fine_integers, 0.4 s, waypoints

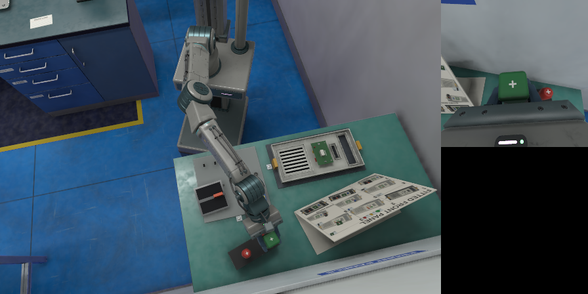R 808 398 229, 55 45 -70, 63 -77 0, 42. Base. Camera 878 271 1176, -36 -10 -93, -19 98 -3
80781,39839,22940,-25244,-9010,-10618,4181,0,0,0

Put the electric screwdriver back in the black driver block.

80788,39831,22452,-25249,-9014,-10624,2982,1,0,4
